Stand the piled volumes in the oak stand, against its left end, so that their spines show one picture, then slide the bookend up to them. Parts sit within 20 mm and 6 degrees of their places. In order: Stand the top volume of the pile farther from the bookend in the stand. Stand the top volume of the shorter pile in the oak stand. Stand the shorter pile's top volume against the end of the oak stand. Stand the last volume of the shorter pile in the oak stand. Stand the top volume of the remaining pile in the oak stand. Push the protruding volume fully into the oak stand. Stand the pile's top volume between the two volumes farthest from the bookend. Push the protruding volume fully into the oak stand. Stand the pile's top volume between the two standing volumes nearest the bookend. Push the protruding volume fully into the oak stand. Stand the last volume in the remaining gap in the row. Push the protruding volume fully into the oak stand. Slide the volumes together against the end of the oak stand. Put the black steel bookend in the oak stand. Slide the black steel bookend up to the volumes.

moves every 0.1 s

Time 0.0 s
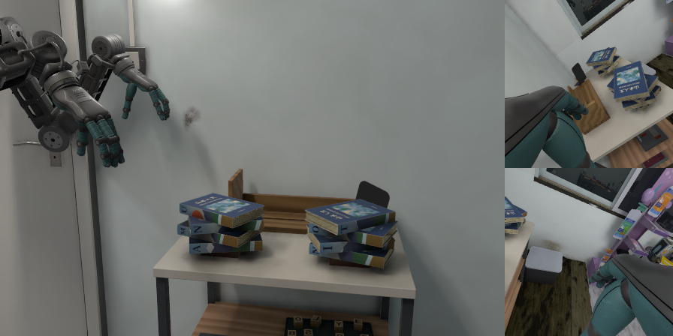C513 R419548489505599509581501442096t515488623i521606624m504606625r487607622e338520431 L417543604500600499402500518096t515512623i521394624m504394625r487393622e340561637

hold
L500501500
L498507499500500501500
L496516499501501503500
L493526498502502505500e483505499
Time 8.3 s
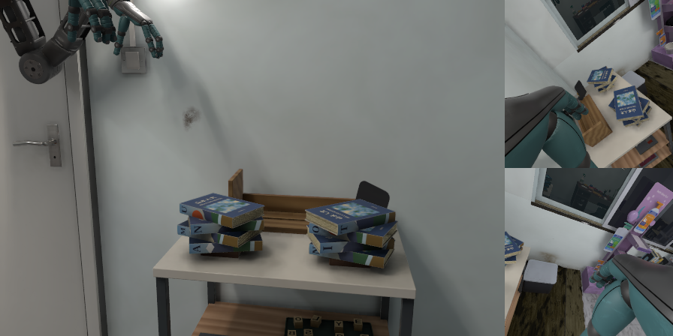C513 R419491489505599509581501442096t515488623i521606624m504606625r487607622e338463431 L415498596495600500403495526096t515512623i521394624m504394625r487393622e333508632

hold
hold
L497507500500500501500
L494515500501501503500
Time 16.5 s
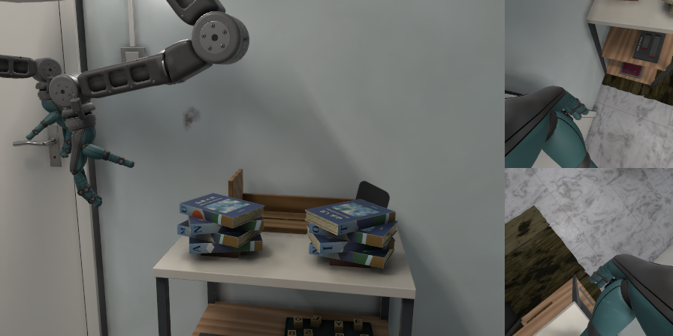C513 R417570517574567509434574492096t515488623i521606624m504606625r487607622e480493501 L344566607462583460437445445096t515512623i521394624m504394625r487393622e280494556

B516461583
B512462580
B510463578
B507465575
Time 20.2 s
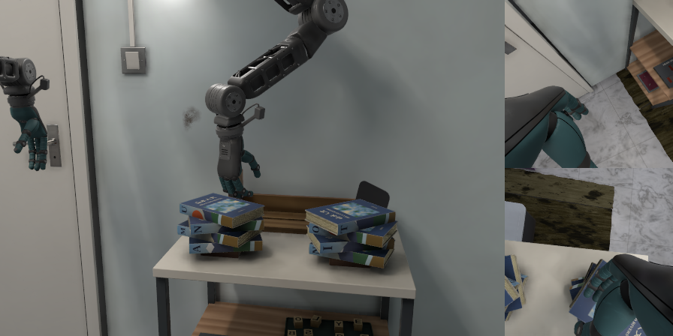C513 R496578541547567557458574448040t515520624i521575626m504576625r488577622e541476572 L351566562499583445491445417096t515512623i521394624m504394625r487393622e338494481

R527506498
R527506497
R524505497500499500500
R520504498
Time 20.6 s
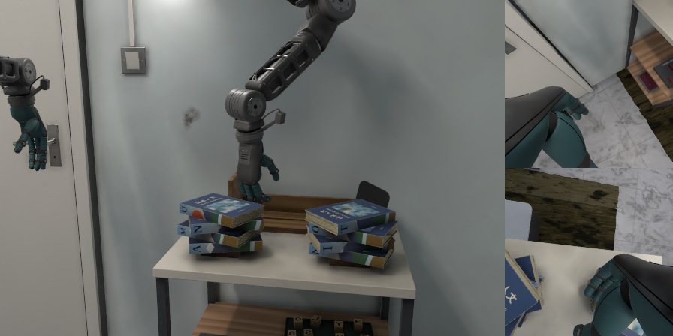C513 R507580540547567558458574448043t515518624i521576625m504576625r488577622e545470570 L351566562499583445491445417096t515512623i521394624m504394625r487393622e338494481

R515503499
R510502499
R504501499
hold
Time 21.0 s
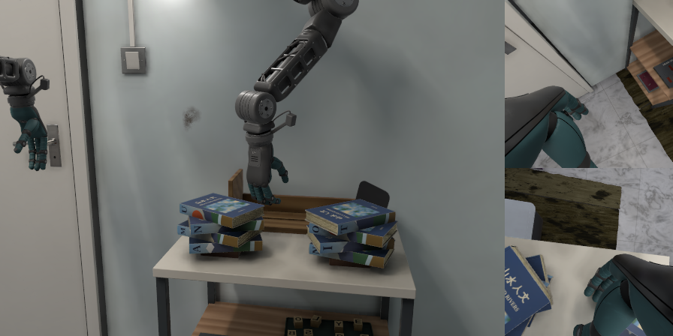C513 R512581540547567558458574448043t515518624i521576625m504576625r488577622e546468569 L351566562499583445491445417096t515512623i521394624m504394625r487393622e338494481

R500500500
hold
R500501500
R499506500
R499512500
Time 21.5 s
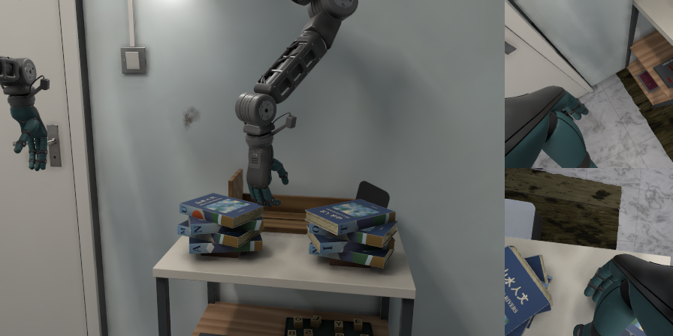C513 R512583540547567558458574448043t515518624i521576625m504576625r488577622e546469569 L351566562499583445491445417096t515512623i521394624m504394625r487393622e338494481

R498518502
R496521503
R491517506
R488510508
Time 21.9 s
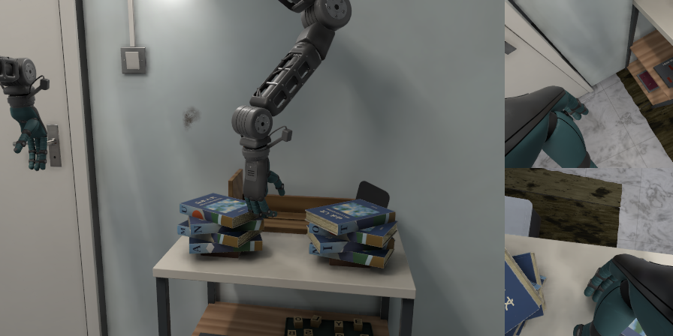C513 R509590542547567558458574448043t515518624i521576625m504576625r488577622e542475570 L351566562499583445491445417096t515512623i521394624m504394625r487393622e338494481

R488503508
R487500507
R487498506
R487498506
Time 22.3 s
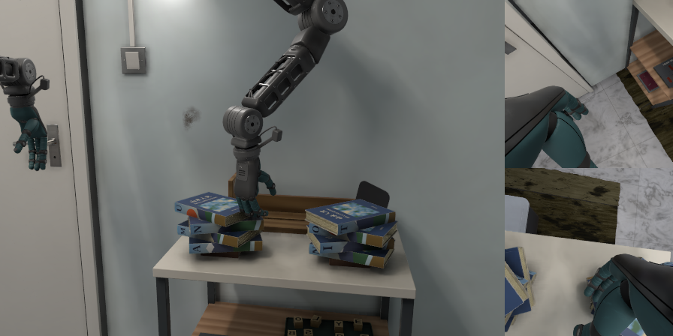C513 R504590545547567558458574448043t515518624i521576625m504576625r488577622e540477571 L351566562499583445491445417096t515512623i521394624m504394625r487393622e338494481

R487498506
R487498506
R488497506
R490495505500501500500
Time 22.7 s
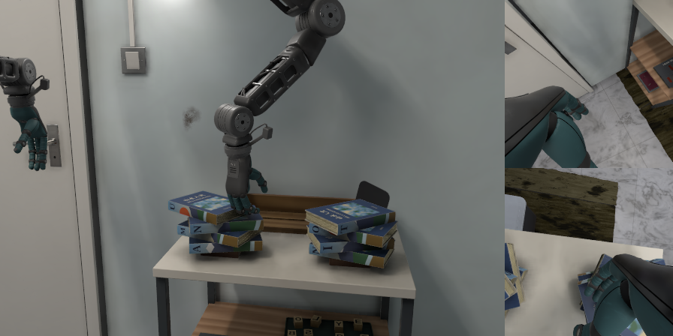C513 R499589547547567558458574448043t515518624i521576625m504576625r488577622e539479572 L351566562499583445491445417096t515512623i521394624m504394625r487393622e338494481

R490490504500503500500
R487486504501505499500
R474486507501512497500
R459489511502519495500
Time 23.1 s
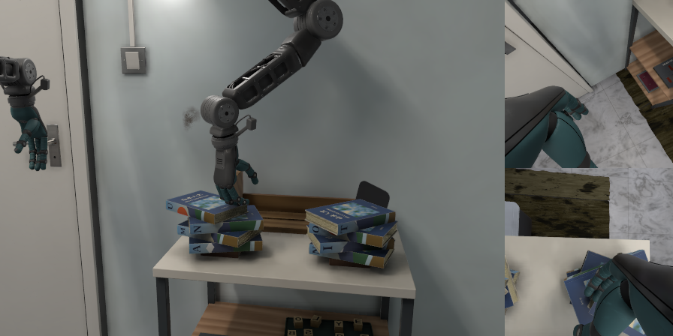C513 R493584549553565554455576453043t515518624i521576625m504576625r488577622e537480573 L351566562499583445491445417096t515512623i521394624m504394625r487393622e338494481

R444494516502524494500
R438498518502527493500
R435500520503528493500
R435500519503529493500
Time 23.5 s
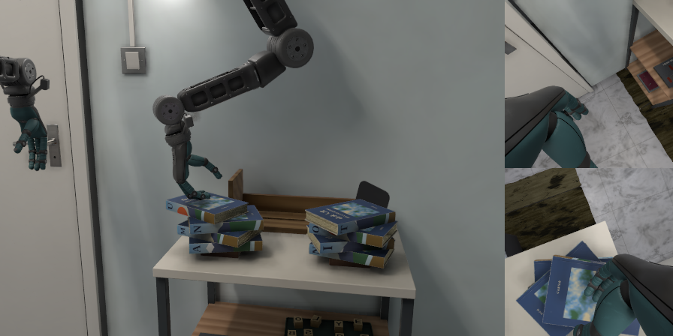C513 R468582556576558531448582474043t515518624i521576625m504576625r488577622e520495574 L351566562499583445491445417096t515512623i521394624m504394625r487393622e338494481

R435500519503529493500e443530501
R436502520503528493500
R441507520503526494500
R449512516502523495500
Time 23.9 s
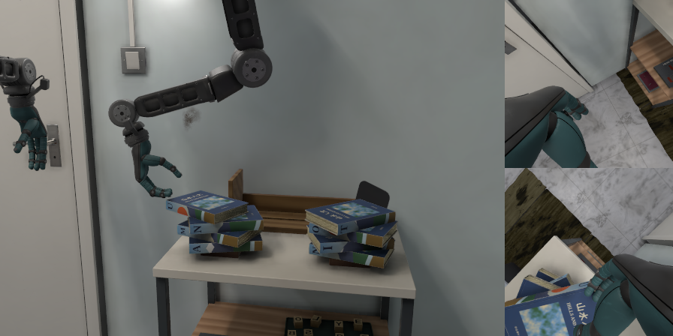C513 R439584563588548494452588501043t515518624i521576625m504576625r488577622e495507573 L351566562499583445491445417096t515512623i521394624m504394625r487393622e338494481

R463514512501516496500
R477513508501510498500
R490508504501505500500
hold
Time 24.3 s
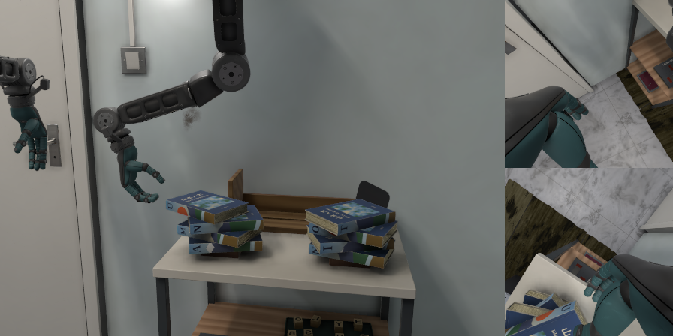C513 R430588565588545483456589508043t515518624i521576625m504576625r488577622e482509572 L351566562499583445491445417096t515512623i521394624m504394625r487393622e338494481

hold
hold
hold
R505509502500501498500
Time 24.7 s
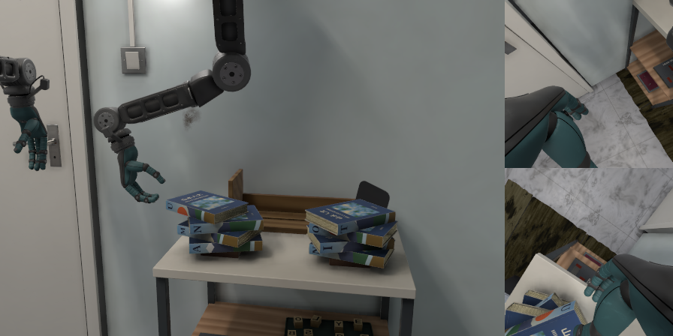C513 R430588565587545483455589509043t515518624i521576625m504576625r488577622e482509572 L351566562499583445491445417096t515512623i521394624m504394625r487393622e338494481

R510517503499501495500
R515521503499502494500
R519521502499502494500
R524514499499501496500
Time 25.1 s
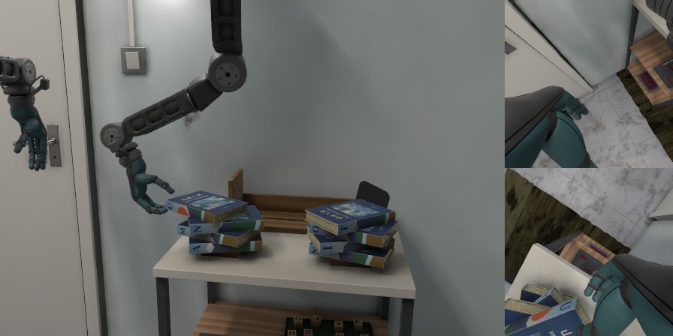C513 R436596567590538480463593509043t515518624i521576625m504576625r488577622e480509571 L351566562499583445491445417096t515512623i521394624m504394625r487393622e338494481

R525505496
R525501495
R523500495t500505500i500495500m500496500r500495500
R518500496
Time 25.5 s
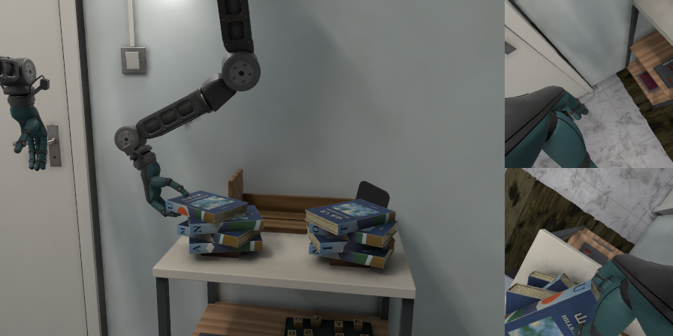C513 R448597565591537480464593508039t515520624i521574625m504574625r488574622e488509570 L351566562499583445491445417096t515512623i521394624m504394625r487393622e338494481

R513500497t500505500i500495500m500496500r500495500
R506500498t500504500i500495500m500496500r500495500
Rt500504500i500495500m500496500r500495500
R500500500t500504500i500501500m500496500r500495500
